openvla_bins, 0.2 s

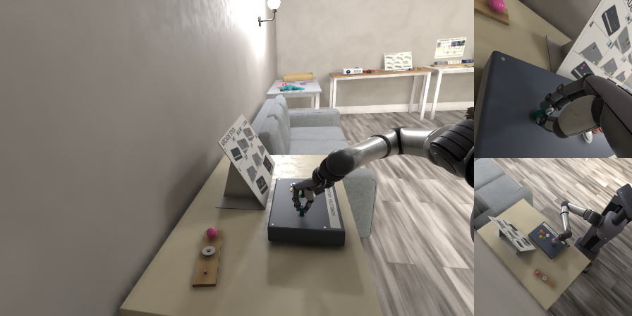R 201 154 832, 1 93 36, -64 -27 72, 6, tips 13 28 104, 20 48 105, 5 47 105, -8 36 47. Base. Camera 553, -9 -92 -37

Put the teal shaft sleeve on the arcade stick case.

128 128 128 128 128 128 29 128 124 129 129 132 129 128 131 129 128 128 128 128 128 128
